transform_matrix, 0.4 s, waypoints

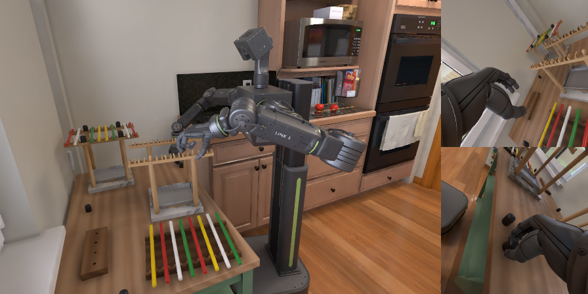R 443 -339 19, 0 0 -100, 27 96 0, 18, tips 12 22 105, 20 53 105, 6 53 106, -8 33 55, -18 32 50. L 391 391 350, 34 -18 -92, -81 44 -39, 37, tips 12 -15 104, 20 -64 106, 6 -64 105, -8 -34 56, -18 -32 50. Base. Camera 416 1066 614, -16 -92 -35, -98 17 -2
right matrix: -0.964 0.265 0.003 0.443 0.265 0.964 -0.005 -0.339 -0.005 -0.004 -1.000 0.019; gripper: 0.018; thumb: 0.012 0.022 0.105; index: 0.020 0.053 0.105; middle: 0.006 0.053 0.106; ring: -0.008 0.033 0.055; little: -0.018 0.032 0.050
left matrix: -0.480 -0.807 0.345 0.391 -0.877 0.443 -0.185 0.391 -0.004 -0.391 -0.920 0.350; gripper: 0.037; thumb: 0.012 -0.015 0.104; index: 0.020 -0.064 0.106; middle: 0.006 -0.064 0.105; ring: -0.008 -0.034 0.056; little: -0.018 -0.032 0.050
base: 0.000 0.000 0.000

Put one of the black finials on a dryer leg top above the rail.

right matrix: -0.964 0.265 0.004 0.445 0.265 0.964 -0.005 -0.330 -0.005 -0.004 -1.000 0.059; gripper: 0.002; thumb: 0.013 0.036 0.101; index: 0.019 0.048 0.103; middle: 0.005 0.047 0.103; ring: -0.008 0.033 0.051; little: -0.017 0.032 0.046
left matrix: -0.480 -0.807 0.345 0.391 -0.877 0.443 -0.185 0.392 -0.004 -0.391 -0.920 0.351; thumb: 0.012 -0.014 0.104; index: 0.020 -0.064 0.105; ring: -0.008 -0.034 0.055; little: -0.018 -0.032 0.049
